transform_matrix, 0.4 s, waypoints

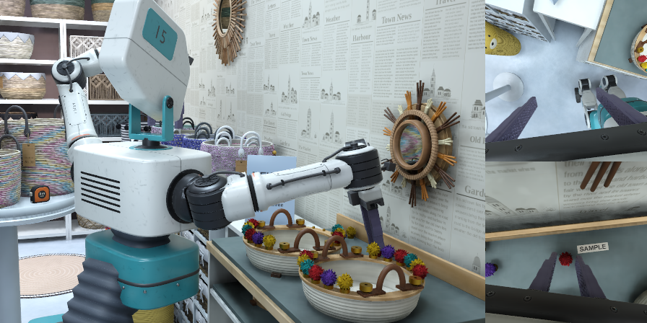R 587 -305 860, 20 -16 -97, -63 -78 0, 40. L 327 296 1156, 0 0 -100, 0 -100 0, 128. Base. Camera -646 -1027 1274, 70 70 -14, 71 -70 2
right matrix: 0.752 -0.628 0.201 0.587 -0.606 -0.778 -0.165 -0.305 0.260 0.002 -0.966 0.860; gripper: 0.040
left matrix: 1.000 0.000 0.000 0.327 0.000 -1.000 -0.001 0.296 0.000 0.001 -1.000 1.156; gripper: 0.128
base: 0.000 0.000 0.000

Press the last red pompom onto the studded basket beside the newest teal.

right matrix: 0.752 -0.627 0.202 0.587 -0.605 -0.779 -0.164 -0.304 0.260 0.001 -0.966 0.840
left matrix: 1.000 0.000 0.000 0.327 0.000 -1.000 0.000 0.296 0.000 0.000 -1.000 1.156
